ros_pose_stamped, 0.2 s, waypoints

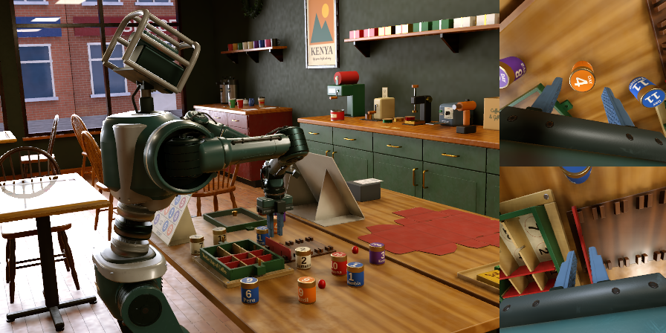R 444 64 79, -1 1 -100, 100 2 -1, 22. L 562 290 91, -1 0 -100, -69 -72 0, 66. Base. Camera -385 -1510 621, 42 89 -18, 90 -44 -4
right_pose: {position: {x: 0.4438, y: 0.0639, z: 0.0790}, orientation: {x: -0.701, y: -0.713, z: -0.001, w: 0.008}}
right_gripper: {position: 0.0217}
left_pose: {position: {x: 0.5624, y: 0.2905, z: 0.0906}, orientation: {x: 0.927, y: -0.374, z: -0.004, w: 0.000}}
left_gripper: {position: 0.0658}
base: {forward: 0.0000, left: 0.0000, turn_left: 0.000}

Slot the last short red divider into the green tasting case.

right_pose: {position: {x: 0.4438, y: 0.0639, z: 0.0720}, orientation: {x: -0.701, y: -0.713, z: -0.001, w: 0.008}}
left_pose: {position: {x: 0.5625, y: 0.2905, z: 0.0908}, orientation: {x: 0.927, y: -0.374, z: -0.004, w: 0.000}}
base: {forward: -0.0002, left: 0.0000, turn_left: 0.000}
